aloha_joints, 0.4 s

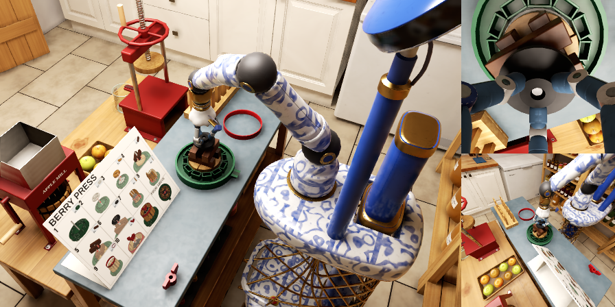R joints -38 33 -52 115 34 48 -66, 470 -31 167, 0 -2 -100, 84 54 -1, 27, tips 0 -21 146, 18 11 145, -19 11 146. Torso joints 579. Base. Camera -25 831 1164, 28 -62 -74, -91 -42 1
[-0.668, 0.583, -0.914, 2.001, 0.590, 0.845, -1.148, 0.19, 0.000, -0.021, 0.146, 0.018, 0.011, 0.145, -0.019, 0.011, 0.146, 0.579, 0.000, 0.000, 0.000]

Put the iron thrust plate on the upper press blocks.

[-0.649, 0.599, -0.891, 2.010, 0.610, 0.821, -1.163, 0.08, 0.000, -0.006, 0.139, 0.002, 0.000, 0.136, -0.001, 0.000, 0.136, 0.579, 0.000, 0.000, 0.000]
